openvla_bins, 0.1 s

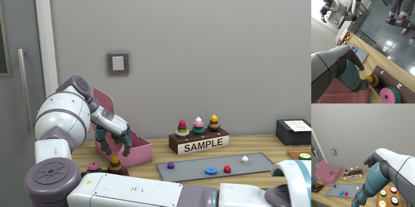R 536 -23 1178, -76 57 32, -8 -57 82, 119, tips 21 -14 152, 30 130 154, 6 130 155. L -130 160 1310, 7 81 58, -99 -4 17, 20, tips 22 -30 153, 23 -86 155, 8 -54 91. Base. Camera 660, -2 -95 -31

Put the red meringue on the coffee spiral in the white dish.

128 128 128 128 128 128 255 128 128 128 128 128 128 128 128 128 142 127 117 128 121 125 43 128 128 128 128 128 128 128 128 128 128 128 128
